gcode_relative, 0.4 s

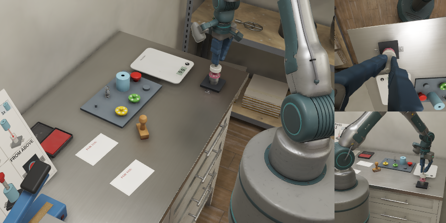R 555 -221 1028, -1 0 -100, 0 100 0, 9. Camera -330 865 1965, 54 -52 -66, -65 -76 7

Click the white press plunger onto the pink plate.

G91 G1 X-0.2 Y-0.4 Z-14.2 A0.0 B0.0 C0.0 S0.4
